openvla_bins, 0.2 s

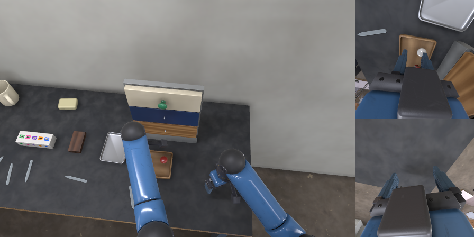R 156 234 979, 0 49 87, 92 -35 20, 94. L -138 156 1033, 0 49 87, 11 -86 49, 39. Camera 1039, 0 -49 -87

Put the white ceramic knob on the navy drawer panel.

128 128 128 128 128 128 255 132 124 144 128 128 128 101
